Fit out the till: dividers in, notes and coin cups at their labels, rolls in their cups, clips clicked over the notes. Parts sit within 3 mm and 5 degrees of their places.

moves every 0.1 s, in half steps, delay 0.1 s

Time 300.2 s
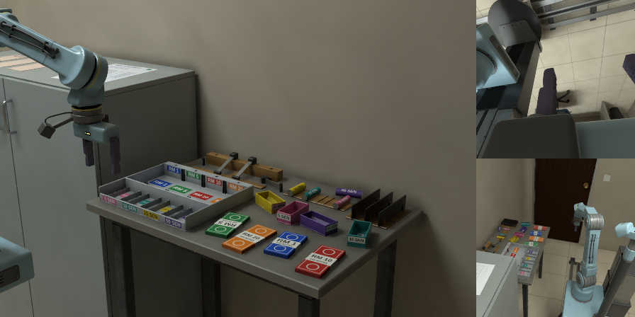C519 R418617570500600500578501437072e345547601

hold
B500498500
B500493500
B500486500
B500478500
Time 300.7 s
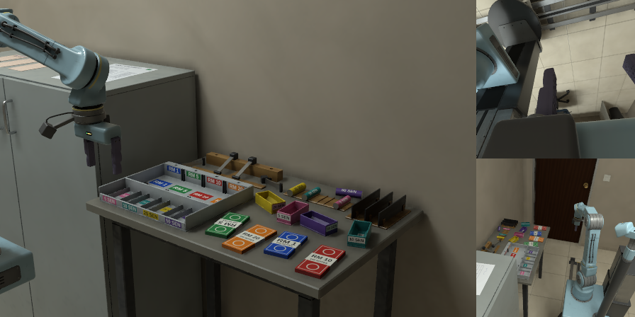C519 R421617567500600500578500437072e347547599

B500471500
B500465500
B500459500
B500454500
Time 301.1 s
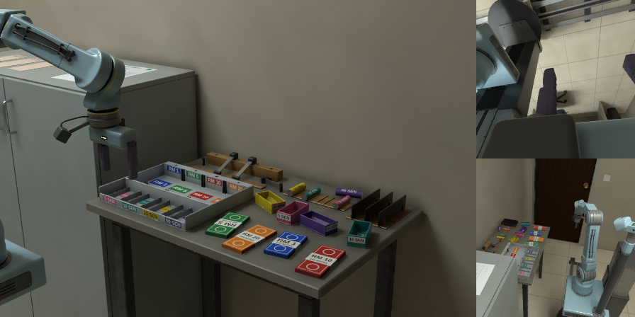C519 R431617559500600500578500437072e359547590

B500448500
B500444499
B500440499
B500437500
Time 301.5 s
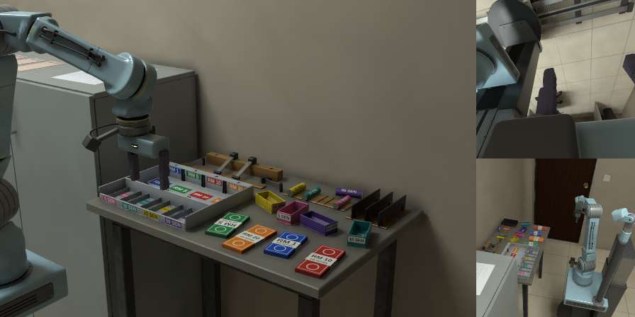C519 R453617541500600500578500437072e378547575

B500434500
B500432500
B500430500
B500431500
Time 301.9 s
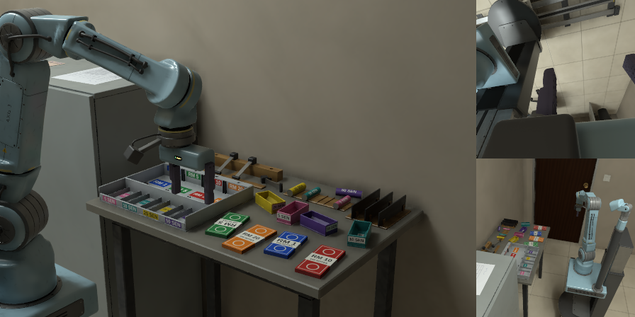C519 R473617524500600500578501437072e401547556

B500431500
B500432499
B500433499
B500437500
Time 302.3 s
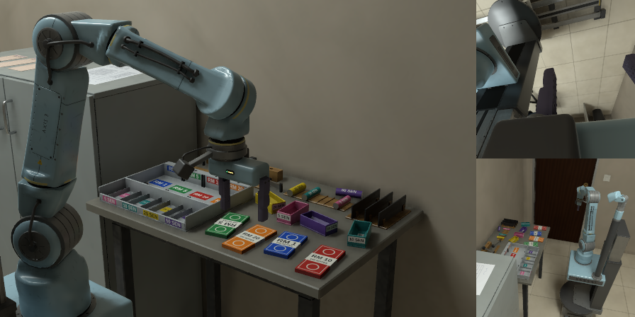C519 R499617503500600500578501437072e424547537

B500439500
B500444500
B500448500
B501452500
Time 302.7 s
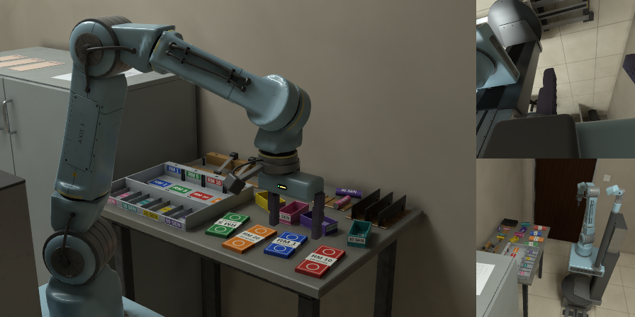C519 R516617490500600501578501437072e443547521

B501458500
B499465500
B499471500
B501477500
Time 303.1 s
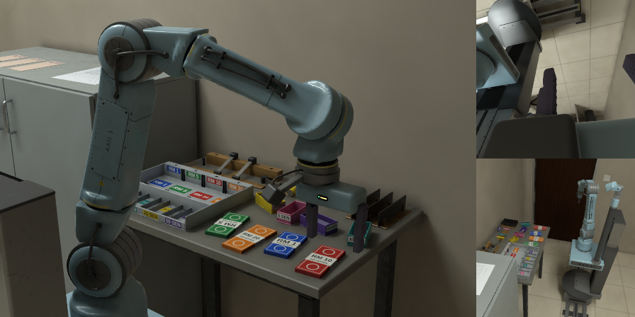C519 R528617479500600501578501437072e456547511

B501484500
B500492500
hold
hold
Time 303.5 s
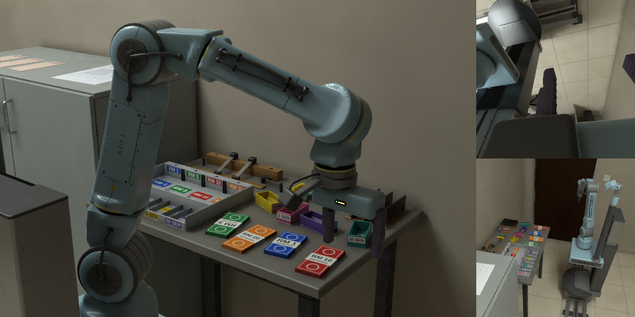C519 R532617477500600501578501437072e460547508

hold
hold
R501490511500500500460
R505482525502500499460
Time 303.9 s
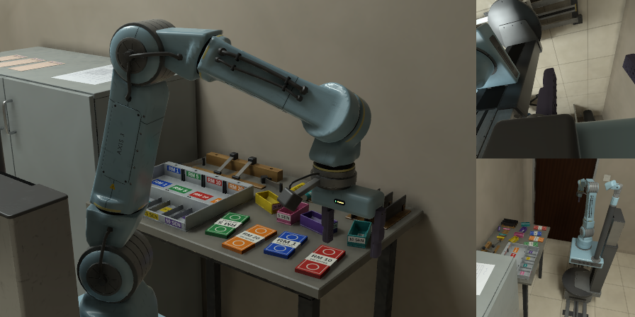C519 R532617478500600501578501437070e459547509

R512480551504500498460
R518484575505500497460
R521488596504500495467
R522492602504500495500
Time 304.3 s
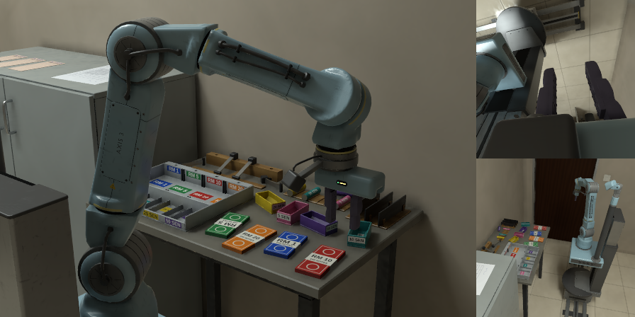C519 R536613493502600503578501437018e457546511

R522496607506500494500
R524498606506500494500
R524498606507500496500
R524500606507500496500
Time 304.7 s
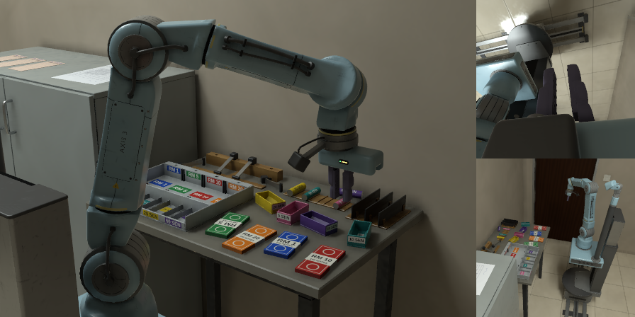C519 R541612516505600508578501437014e458546515

R522500607506500494500
R522500607506500494500
R524502606507500496500
R524500606507500496500
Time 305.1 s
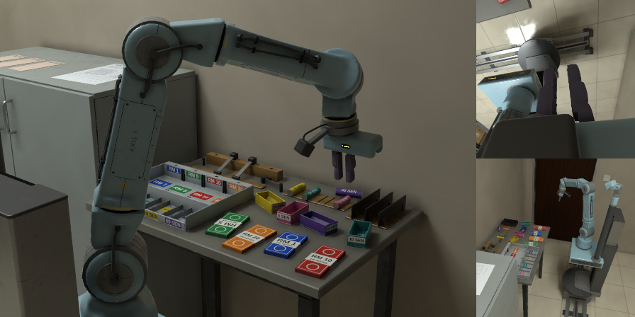C519 R546612539509599512578501437014e462547519

R522500607506500494500
R522500607506500494500
R524500606506500494500
R524500606506500494500
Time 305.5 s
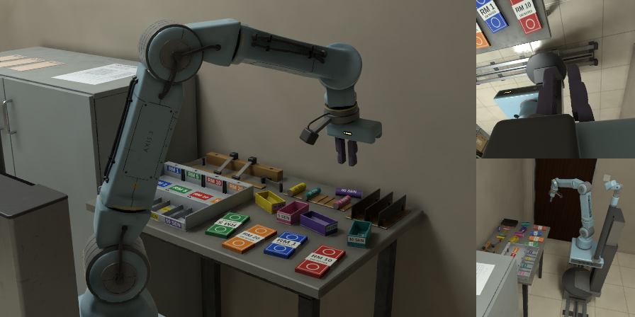C519 R551612565513598516578500437014e469550525

R523500604506500494500
R521500605507500496500
R522500607507500496500
R524498606506500494500
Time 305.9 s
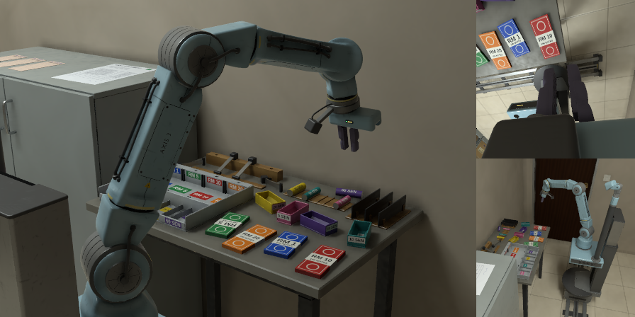C519 R556612585515597520578501437014e477554534

R524500606506500494500
R524500606506500494500
R524500606508500493500
R522502607508500493500
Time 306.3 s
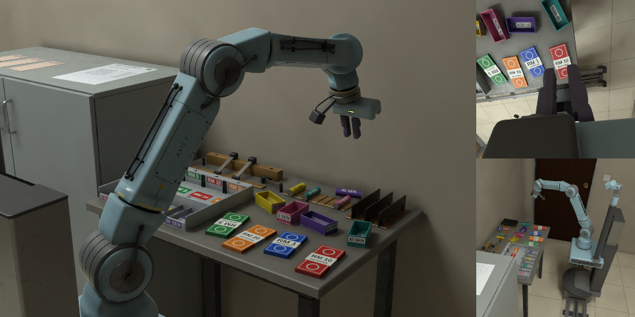C519 R561612609519595524578500437014e486562546

R522510602507500496500
R524522601507500496500
R521540593506500494500
R517554584504500495500
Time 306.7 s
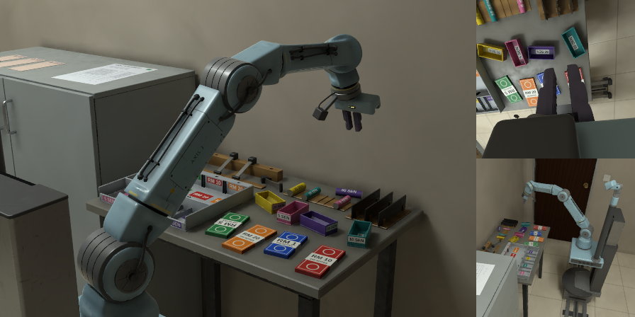C519 R566617630523593529578500437014e494574561

R516572571505500497500
R515586560505500497500
R512594546
R508598535
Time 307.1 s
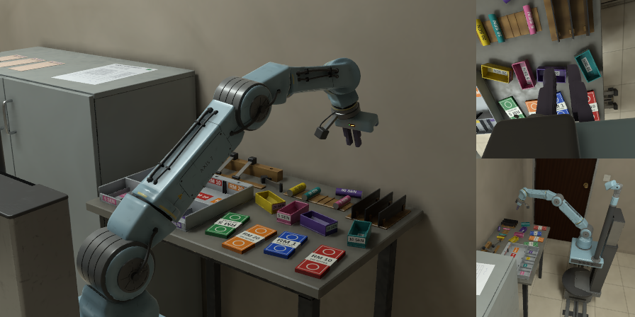C519 R569635644524592531578501437014e499586570

R505602525502500499500
R502600517
R502584508501500497500
R502566504
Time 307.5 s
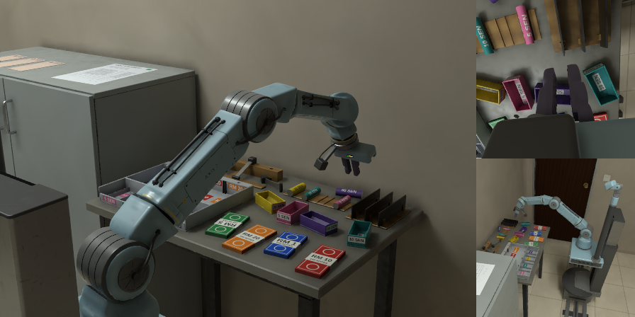C519 R569656648525592531578500437014e502592574

R501548502
R500538500
R500522500
R500512500
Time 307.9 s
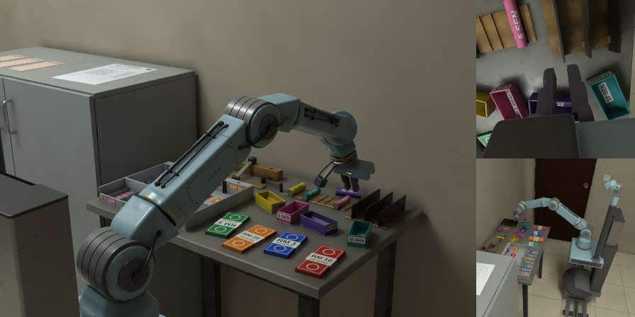C519 R569664648525591532578500437014e503595575

hold
hold
hold
R506508503
R514520508
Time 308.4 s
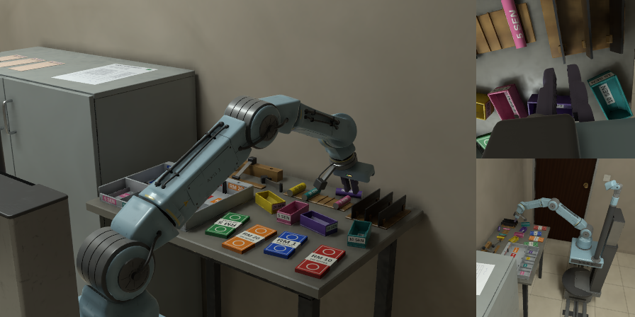C519 R570665648525591532578500437014e503596575

R517532511
R517536511
R513536507
R506534503
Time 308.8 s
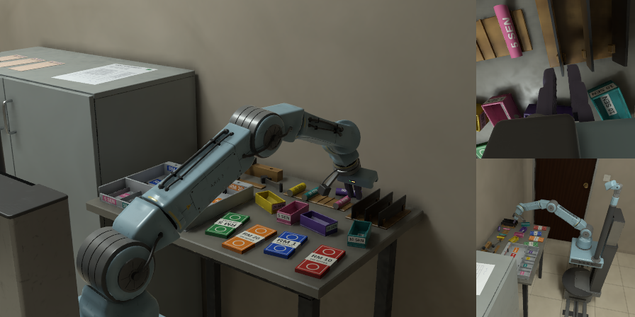C519 R573673651525592531578500437014e506604578

R504526500
R504524498501500502500
R501516497
R499506498
